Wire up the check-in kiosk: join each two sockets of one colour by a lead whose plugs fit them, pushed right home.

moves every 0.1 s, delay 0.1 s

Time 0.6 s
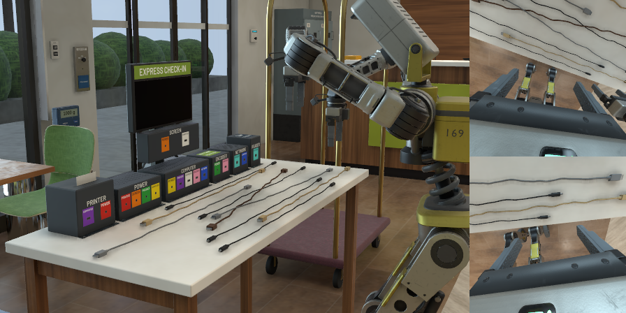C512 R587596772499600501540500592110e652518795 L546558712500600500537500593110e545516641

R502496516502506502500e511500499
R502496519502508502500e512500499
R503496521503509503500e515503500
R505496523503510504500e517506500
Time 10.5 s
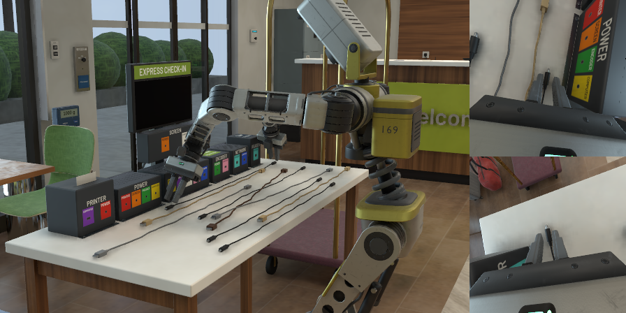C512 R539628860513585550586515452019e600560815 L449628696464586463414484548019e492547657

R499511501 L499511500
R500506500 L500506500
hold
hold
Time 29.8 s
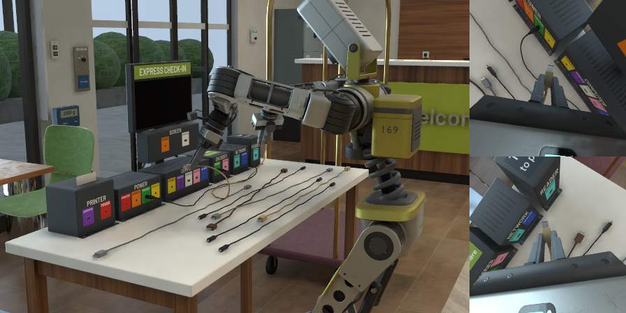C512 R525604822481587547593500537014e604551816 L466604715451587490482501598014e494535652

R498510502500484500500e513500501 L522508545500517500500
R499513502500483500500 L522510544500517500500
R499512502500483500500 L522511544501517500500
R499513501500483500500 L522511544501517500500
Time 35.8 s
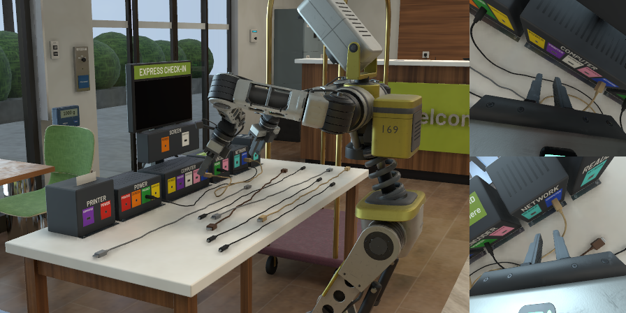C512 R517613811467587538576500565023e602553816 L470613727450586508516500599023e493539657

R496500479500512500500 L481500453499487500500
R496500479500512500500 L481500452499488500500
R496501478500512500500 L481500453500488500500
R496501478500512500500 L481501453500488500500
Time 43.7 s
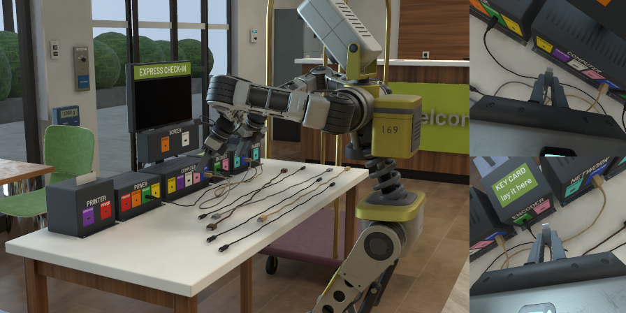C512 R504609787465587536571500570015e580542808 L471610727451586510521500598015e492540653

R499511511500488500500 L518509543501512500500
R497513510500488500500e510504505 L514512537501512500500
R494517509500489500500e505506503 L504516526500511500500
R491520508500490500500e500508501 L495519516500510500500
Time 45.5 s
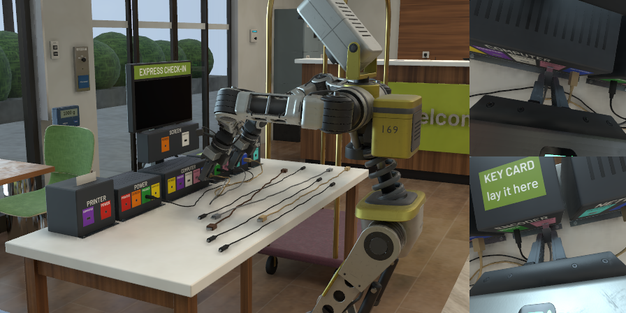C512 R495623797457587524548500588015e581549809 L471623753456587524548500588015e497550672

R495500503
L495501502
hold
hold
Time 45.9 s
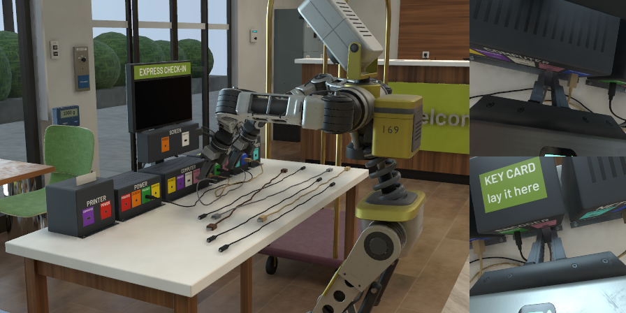C512 R495623797457587524548500588015e581549809 L471623753456587524548500588015e497551673

hold
hold
hold
R493501504501500502500 L492501504501500501500
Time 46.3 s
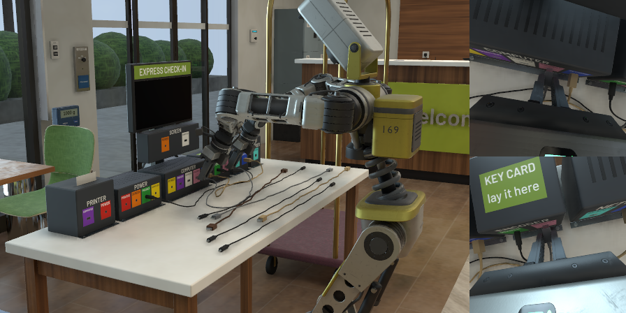C512 R495623797457587524548499588015e581549809 L471623753456587524548500588015e497551673

R490501506501500503500 L490501506501500502500
R488501507 L488501506
R486501508 L486501508502500502500
R486501508 L486502508
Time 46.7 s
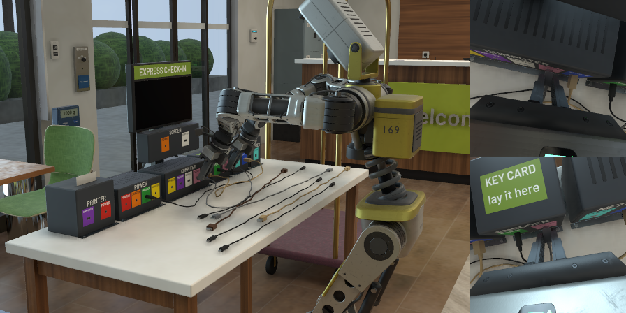C512 R494623797456586524548500588015e580550808 L470623754456586523548501588015e497551674

R489501507502500503500
L488502507
hold
hold
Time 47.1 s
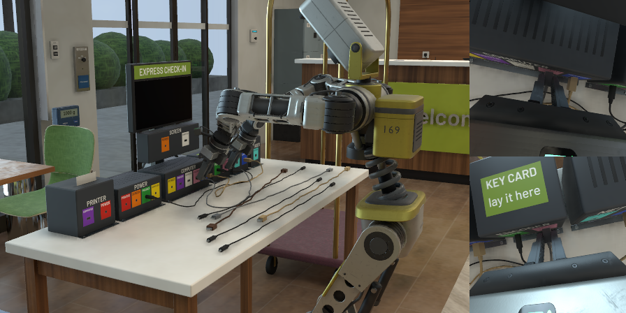C512 R493623798456586525548499588015e580550808 L469623754456586524548501588015e498551674

R495500503500500502500 L495501503502500501500
R500500500499500500500 L500500500501500500500
R501500500 L501500499
R501500500 L501500499500500500500
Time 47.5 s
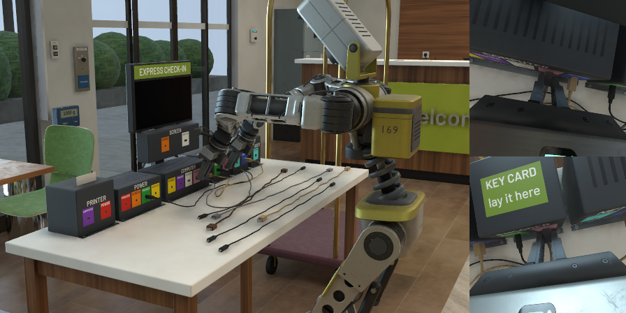C512 R493623798456587524548500588015e580550809 L469623754456586524548500588015e497551673

hold
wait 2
R501500500500500500513 L501500499500500500513
hold
hold
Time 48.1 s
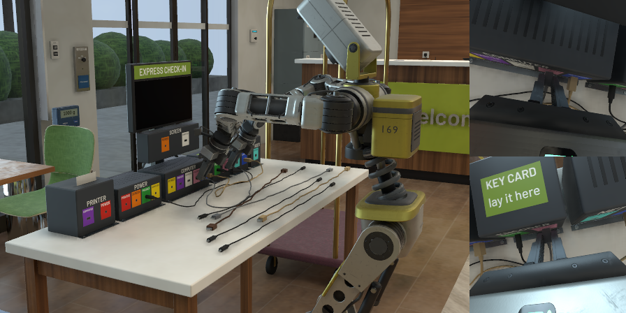C512 R493623798456587524548500588028e581550809 L469623754456586524548500588028e497551673

hold
R500499499 L501499500
R503495498e501493500 L504495498
R508490496 L507490496
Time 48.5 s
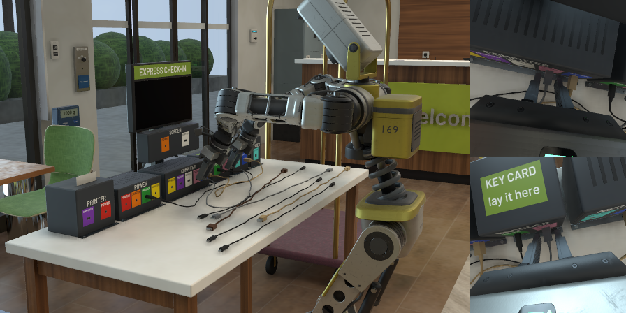C512 R494622798456587524548500588028e581550809 L470622754456586524548500588028e497551673

R514483493 L512483493
R519478492 L518478491
R527478495 L524478489
R534481499 L527481488
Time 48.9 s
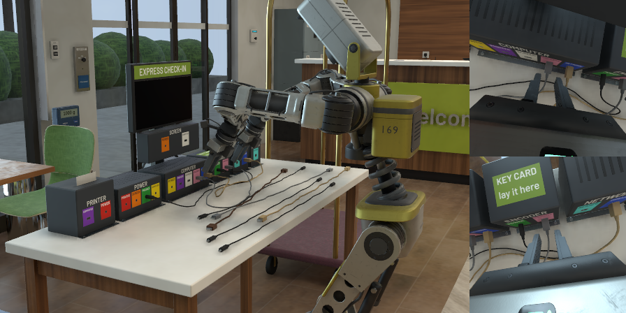C512 R501614795456586524548500588028e586545811 L476614750456586525548500588028e496545669

R538484503 L527484489
R537487505 L525487491
R525492504 L517493494
R511497503 L508497497
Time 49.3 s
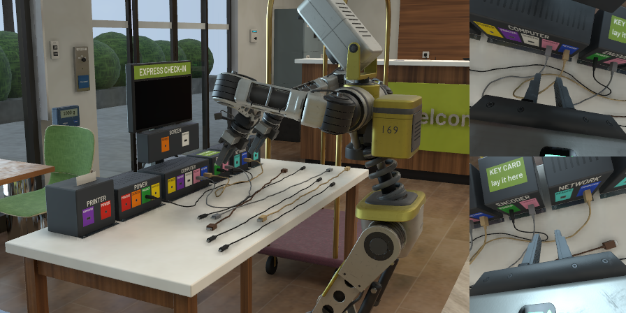C512 R517608796456586524548500588028e602543815 L488608746455586525548500587028e496539666

R503500501e503497500
hold
hold
hold
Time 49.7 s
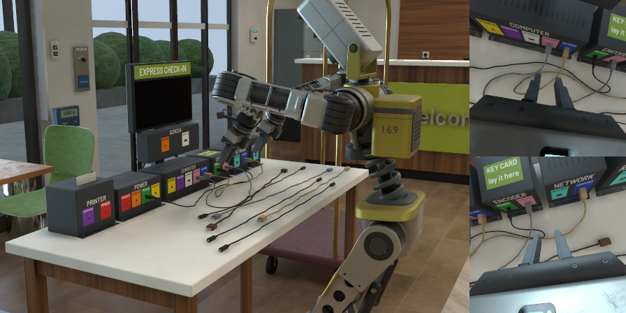C512 R518608797456586524548500588028e605543816 L489607746456586524548500588028e496538666

hold
B500500495
B499500486
B499500476
R501500501500501500500 L501500501 B499500467
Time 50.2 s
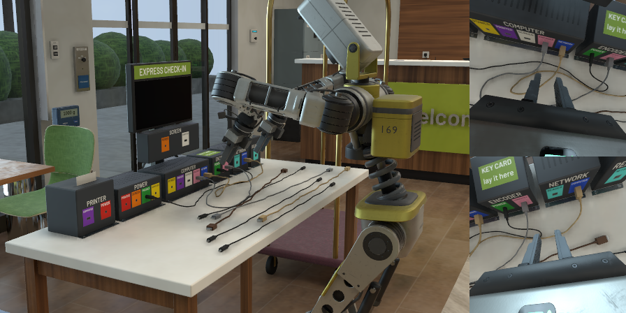C512 R522608799457587525550500586028e607543816 L491608749456586526551500586028e496538668

B498500458
B498500449
B498500442
R501500500 B498500436
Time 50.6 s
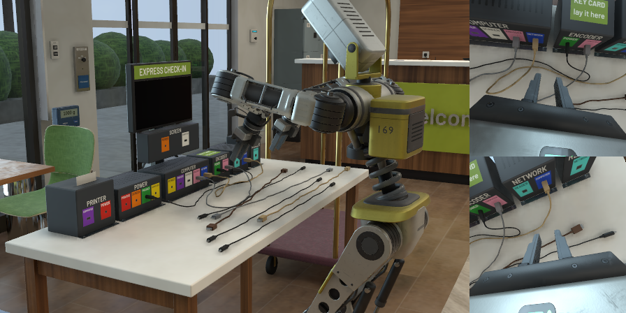C512 R542608810462587532564500576028e630543812 L503608766461586532564500577028e495538686

L501500500 B497500430
B497500426
B497500423
R500500500 B498501422
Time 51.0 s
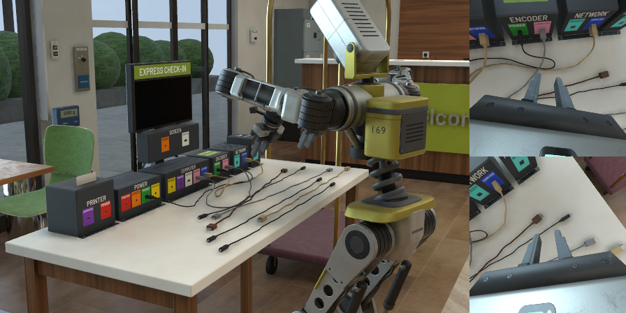C512 R572608820470587540580500560028e659543802 L525608785469586540580500560028e498538709

L500500501 B497501421
B497500422
B497500424
B498500428
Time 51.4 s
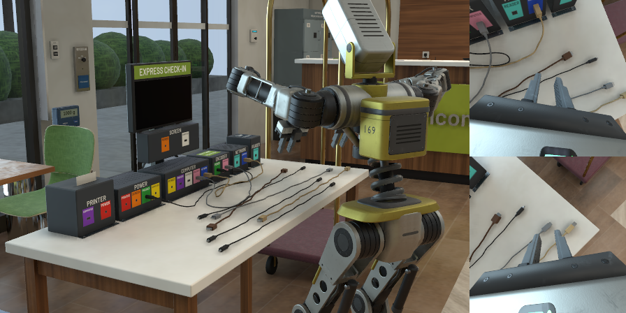C512 R602607822479586546591500542028e680543789 L548607799478586546591500542028e505538727

B498500432
B498500437
B498500444
L499500499 B498500452
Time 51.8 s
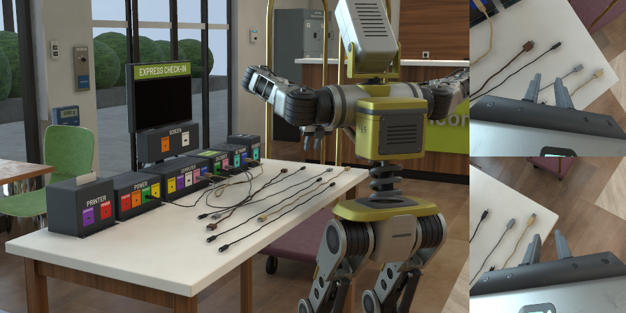C512 R630608819489587549597500522028e700543769 L573608807488586549597500523028e517538746

R499500501 B498500460
B499500469
R499500500 B499500478
R499500500 L499500501 B500500488
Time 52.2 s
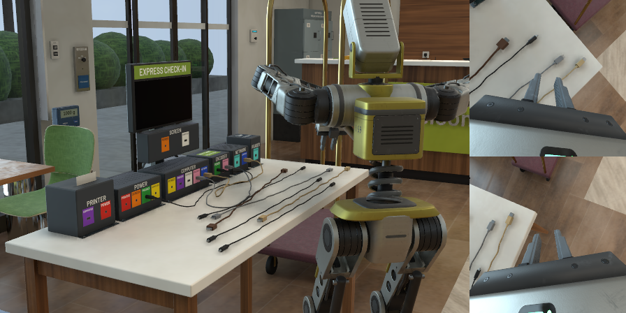C512 R645607814494587550599500511028e710543756 L587608809494586550599500512028e525538756

R499500500 L498500500 B498500497
B489500501
B477500501
L501498498500500500500 B465500500
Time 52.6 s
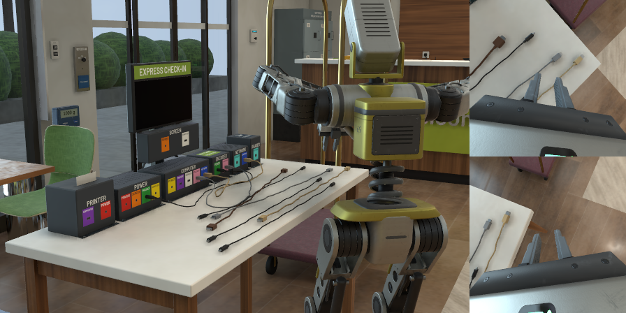C512 R647608811495587550599500510028e712543752 L588608806495586550599500510028e526538756

B454500499
B446500500
B441500500
B438500500
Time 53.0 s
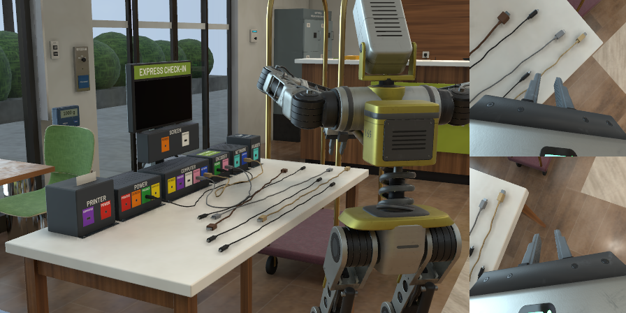C512 R650608790495587550600500510028e715543733 L591608785495586550599500511028e529538737

B438500500
B441500500
B447500500
B455500500
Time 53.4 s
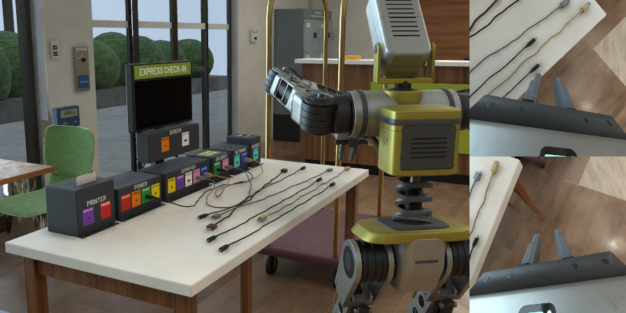C512 R654607763495586550600500510028e719543706 L596607758495586550599500510028e533538710

B465500500
B477500500
B489500500
B498500504
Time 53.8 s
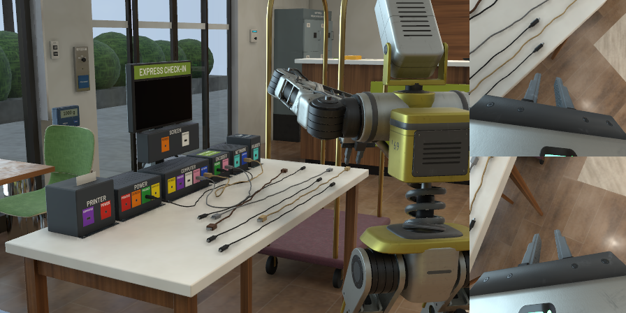C512 R656607749495586550600500510028e721543690 L598607744495586550599500510028e536538694

B502500515
B503500528
R498499500500499500500 L499500500 B502500541
L499500500 B502501552
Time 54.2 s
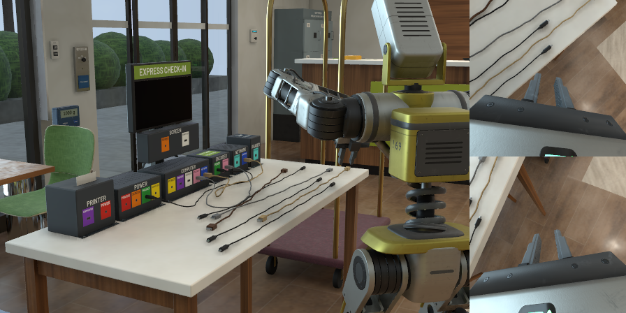C512 R646608753491587549598500518028e715543699 L588607744491586549598500518028e530538688

R499500500 L499500499 B503501561
B504500567
L499500500 B504500571
R500500500 B504500573
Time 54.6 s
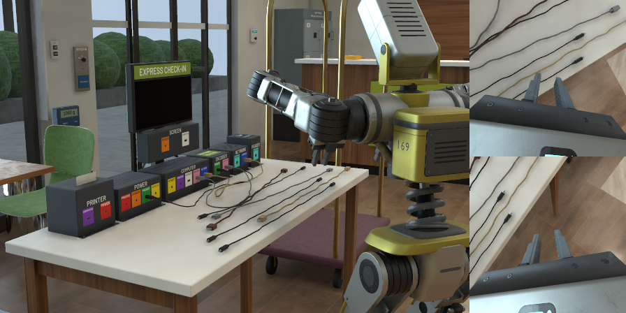C512 R621608758482587547594500535028e702543714 L566608738482586547594500535028e520538676

L499500500500499500500 B504500573
B504500570
B503501564
B503501555
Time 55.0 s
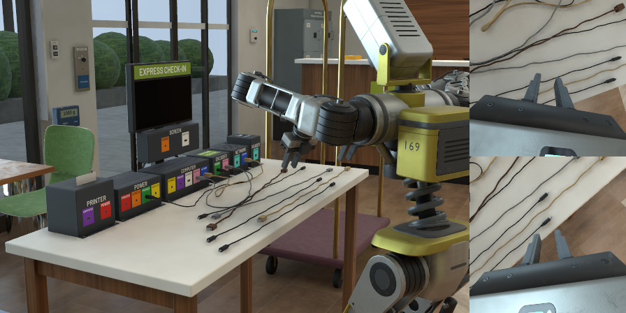C512 R590608758472587542584500555028e678543733 L540608727472586542583500555028e510538655

B503500545
L501500501 B502500534
R501500501 B501500522
hold
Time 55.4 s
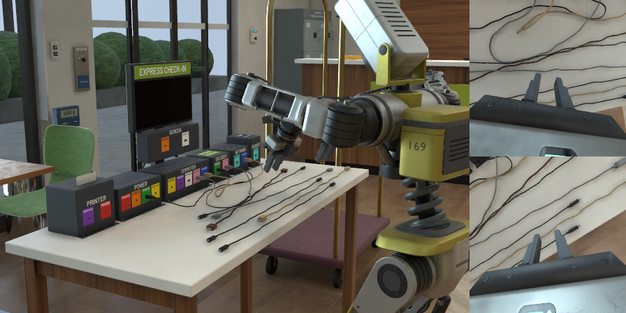C512 R571608755467587538575500566028e659543743 L526608717467586538575500566028e505538640

R502500501 L501500500500501500500
hold
hold
L500500500
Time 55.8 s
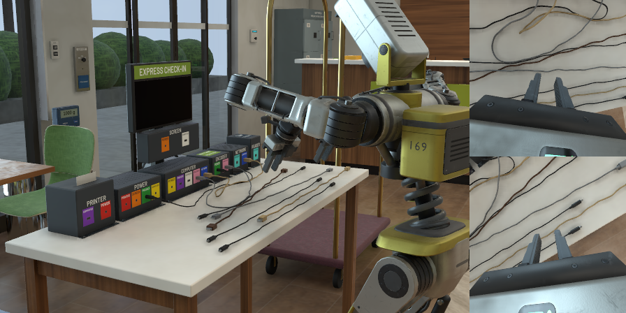C512 R572608755467587538575500566028e659543743 L526608717467586538576500565028e505538640

hold
hold
R501500504500502500495 L497500497500497500495
R503501509500503500500 L494501494500493500500
R505502515500505500500 L491502490500487500500
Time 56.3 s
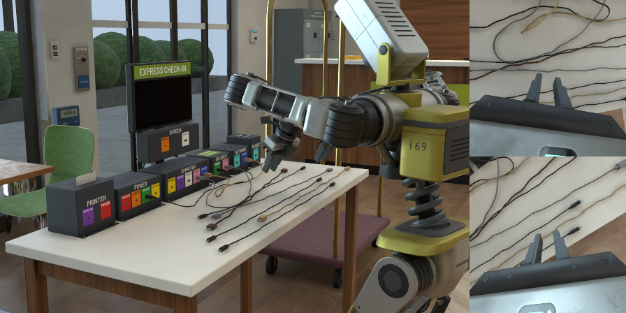C512 R572608756468586538577500564023e659543743 L525608716466586537573500568023e505538640

R507502520500508500500 L488502487500483500500
R507502523500509500500 L486502485500482500500
R507502523500509500500 L486502485500482500500
R507502523500509500500 L486502485500481500500
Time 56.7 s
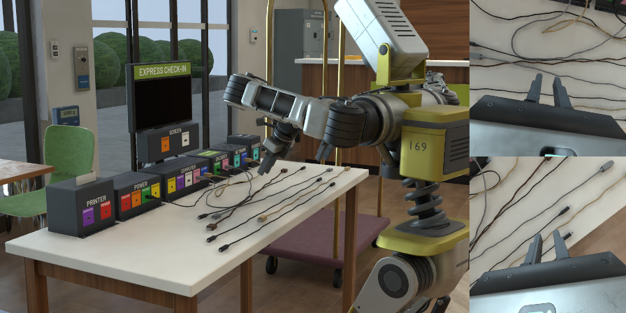C512 R575609765472587542583500555023e660544743 L520608710458586528554500584023e504538639

R508502523500508500500 L486503485500481500500
R507502522500508500500 L487503485500482500500
R507502522500509500500 L487502486500482500500
R507502523500509500500e495499501 L486502486500481500500
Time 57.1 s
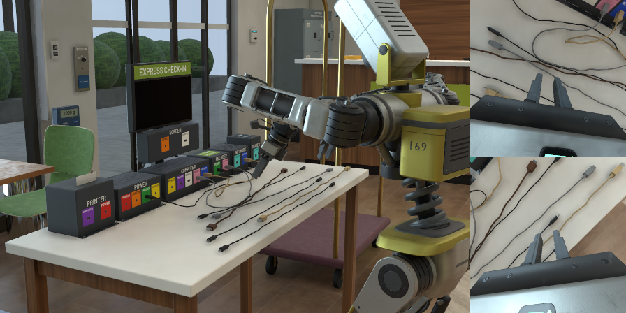C512 R578609775478587545590500544023e660545743 L514610704452586515529499596023e504539638

R507503523501509500500e495498501 L486502485499481500500
R507502523501508500500e495499501 L486502485499482500500
R508502522500508500500 L486502485500482500500
R507502522500509500500 L486502485500482500500
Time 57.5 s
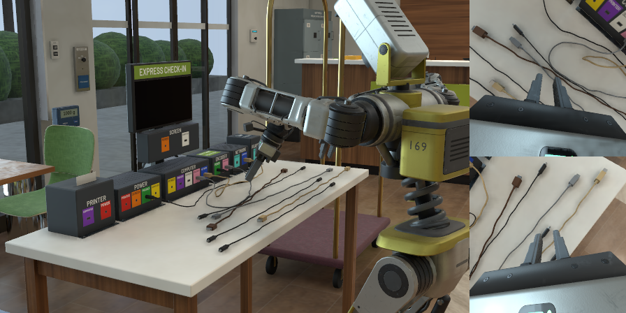C512 R582611787485587548595500530023e658545743 L507611696450587498496500600023e502540637

R507502522500509500500 L487503485500482500500
R507502523500508500500 L486503485500481500500
R508502523500508500500 L486502485500481500500
R507502523500509500500 L487502486500482500500
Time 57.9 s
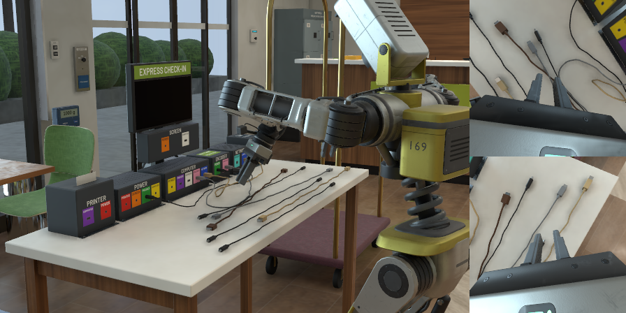C512 R584612796491587549598500519023e655545744 L502612690452587486472500596023e501542635

R507502523500509500500 L487502486500482500500
R507503522500509500500 L486502485500481500500
R507502522501508500500 L486502485500481500500
R507502522501508500500 L486502485500482500500
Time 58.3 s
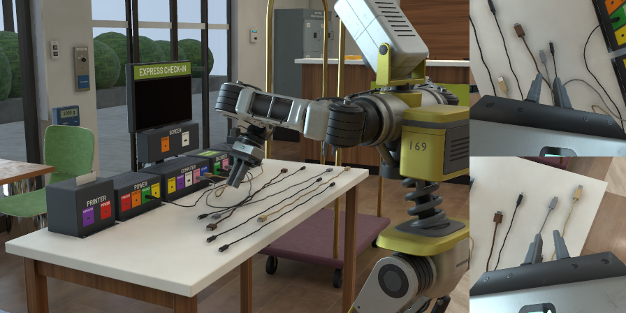C512 R588613807498587550600500504023e650547745 L495613683459587472442500582023e499544632

R507503522500509500500e485502501 L487503485500482500500
R507504522500509500500e483502501 L487505486500482500500
R506507521500508500500 L488508487499482500500
R505517517500508500500 L490516488499483500500
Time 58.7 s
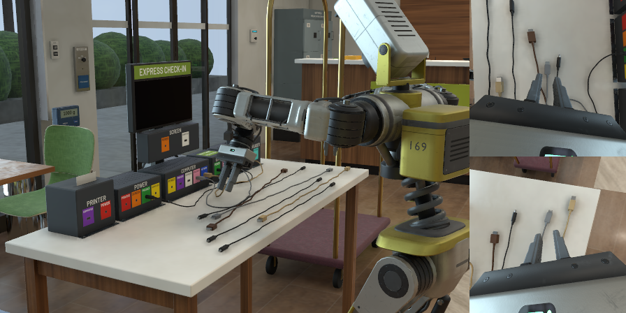C512 R590614815504587550600500492023e644548745 L490614677467587463424500565023e497545630

R503524513500507500500 L493524490500484500500
R502523509501505500500 L495523492500489500500
R502517506501503500500 L497517494500495500500
R501509503 L499509497
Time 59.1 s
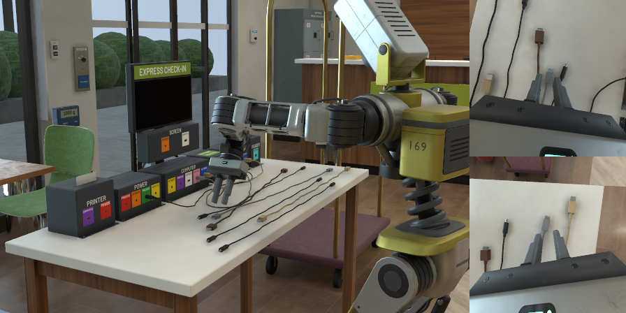C512 R592624821509587549598500482023e636556745 L487624673476587456413501549023e496552629

R500503501
L500501500
hold
hold
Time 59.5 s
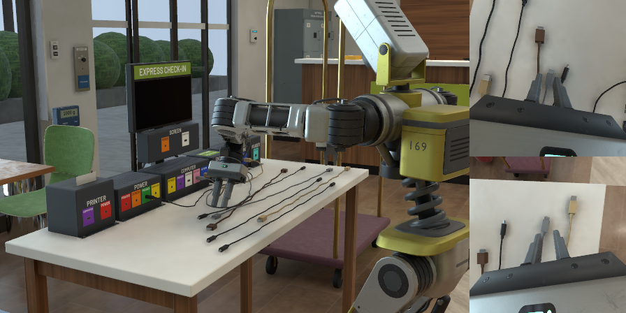C512 R592625821509587549598500482023e635556745 L487625673476587456413500549023e496553629

hold
R501491498 L500490500
R503480496 L500479500
R505467493 L500468500
R507461492e520476499 L500462500500499500500
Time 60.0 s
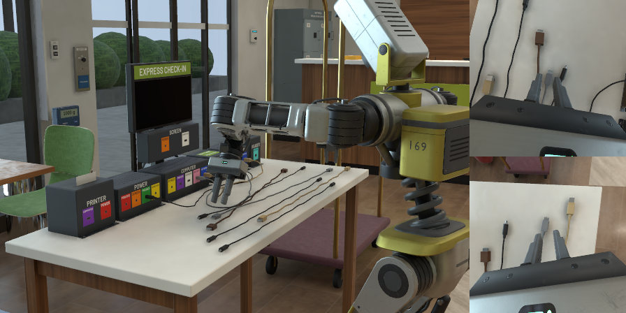C512 R593619820509586549598500482023e640552745 L487619673476587456413500549023e496548628

R505469493 L500469500
R503483496 L500482500500500500500
R501494499 L500493500
L500498500
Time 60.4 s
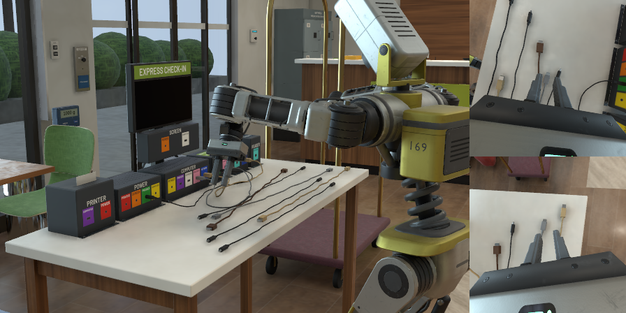C512 R595608818509586550598500482023e644546745 L487608673476587456412500548023e496544626

hold
R500500500
B501500501
B509500508
B524500520
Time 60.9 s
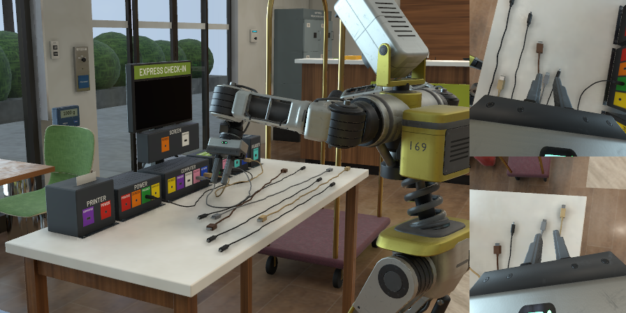C512 R595607818509586549598500482023e644546745 L487607673476587456412500548023e496544626

R497501501 B539501532
R496502501 L497502501 B549502540
Le501495501 B551502542
B545502537
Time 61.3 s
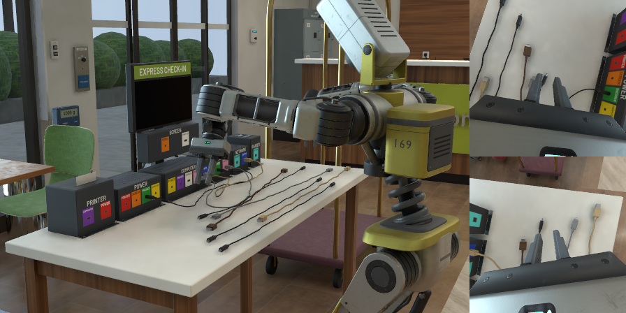C512 R561608827503587550600500493023e614546762 L469608672481587454408500539023e481543627

B532501527
B516500514
R503498500
hold
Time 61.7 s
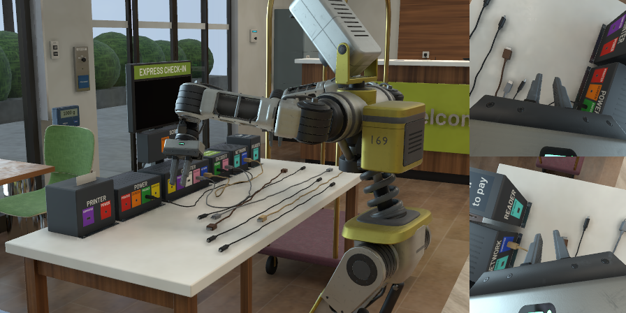C512 R538608832500587550600500499023e599546769 L457608670484587453405500532023e474543627

hold
L500501501
hold
hold
